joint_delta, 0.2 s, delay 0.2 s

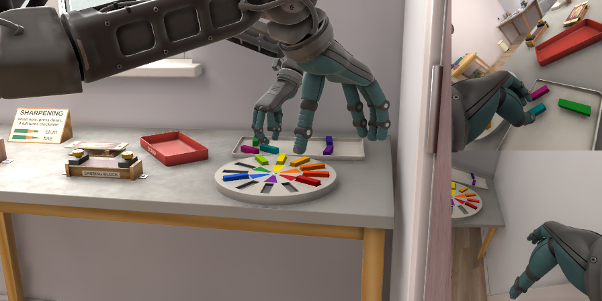R joints -48 31 31 144 49 -65 -9, 300 -353 217, 0 0 -100, 96 29 0, 96, tips 15 -12 123, 21 106 124, 4 106 125, -13 107 122. L joints 44 40 -70 72 91 -90 -127, 424 254 44, 0 0 -100, 89 46 0, 23, tips 15 -27 125, 24 -66 125, 6 -66 126, -10 -40 66. Torso joints 532. Base. Camera -27 -1016 428, 25 92 -30, 96 -27 -4

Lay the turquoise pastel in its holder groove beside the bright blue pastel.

L498498499493498501493499t500500500i500500500m500500500r500500500 B500500500
